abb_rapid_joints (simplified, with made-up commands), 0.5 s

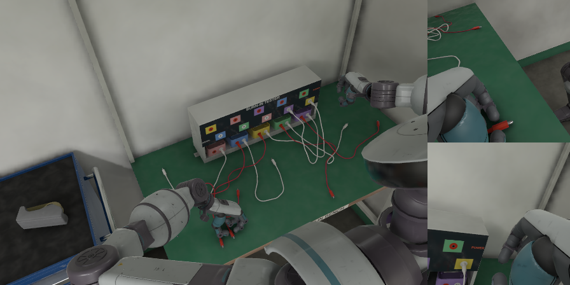R joints 70 79 -79 116 16 -50 101, 684 -456 243, 43 10 -90, 82 -47 34, 7, tips 24 39 133, 26 78 135, 9 55 93. L joints 73 49 -98 99 104 -52 -48, 483 145 0, -28 10 -96, 1 99 10, 6, tips 24 -39 133, 26 -78 135, 9 -54 92. Torso joints 554. Base. Camera -124 405 1190, 64 -25 -73, -43 -90 -8
T_ROB_R: MoveAbsJ [70.2,79.2,-78.6,115.8,15.8,-49.9,101.0], v10, fine, tool0;
T_ROB_R: g_MoveTo 7.0;
T_ROB_R: Set_thumb [24.0,38.7,133.4];
T_ROB_R: Set_index [26.5,77.8,135.2];
T_ROB_R: Set_middle [9.0,54.5,92.7];
T_ROB_L: MoveAbsJ [73.4,49.2,-97.6,99.0,103.8,-52.5,-48.2], v10, fine, tool0;
T_ROB_L: g_MoveTo 6.5;
T_ROB_L: Set_thumb [24.1,-39.0,133.1];
T_ROB_L: Set_index [26.3,-77.5,135.0];
T_ROB_L: Set_middle [8.8,-54.1,92.3];
Set_torso [554.1];
Set_base [0.0,0.0,0.0];

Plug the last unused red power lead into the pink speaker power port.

T_ROB_R: MoveAbsJ [70.3,79.2,-78.6,115.8,15.9,-50.0,101.0], v10, fine, tool0;
T_ROB_R: g_MoveTo 7.3;
T_ROB_R: Set_thumb [24.0,38.9,133.4];
T_ROB_R: Set_index [26.5,77.7,135.3];
T_ROB_R: Set_middle [9.0,54.5,92.8];
T_ROB_L: MoveAbsJ [73.4,49.2,-97.7,98.9,103.7,-52.5,-48.2], v10, fine, tool0;
T_ROB_L: g_MoveTo 0.4;
T_ROB_L: Set_thumb [24.2,-44.8,133.1];
T_ROB_L: Set_index [26.7,-70.6,135.7];
T_ROB_L: Set_middle [8.8,-54.2,92.5];
Set_base [0.1,0.0,0.0];
